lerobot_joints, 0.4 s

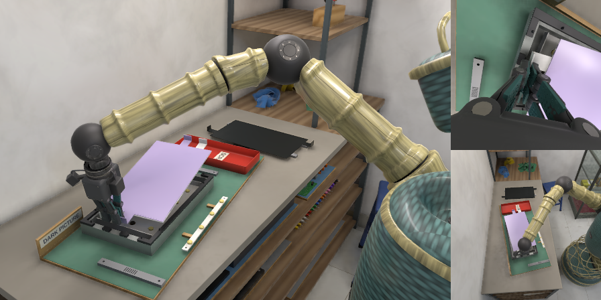R joints 127 -3 52 77 -50 -75 43, 783 158 90, 6 -17 -98, 28 -94 18, 2. Torso joints 434. Camera 29 712 741, 52 -72 -46, -80 -59 1
{"j1.pos": 126.7, "j2.pos": -2.7, "j3.pos": 51.6, "j4.pos": 77.3, "j5.pos": -49.9, "j6.pos": -74.6, "j7.pos": 43.0, "grip.pos": 2, "t1.pos": 433.7}

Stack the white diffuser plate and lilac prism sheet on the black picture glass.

{"j1.pos": 130.3, "j2.pos": 6.3, "j3.pos": 49.8, "j4.pos": 89.3, "j5.pos": -54.2, "j6.pos": -71.0, "j7.pos": 35.2, "grip.pos": 0, "t1.pos": 434.1}
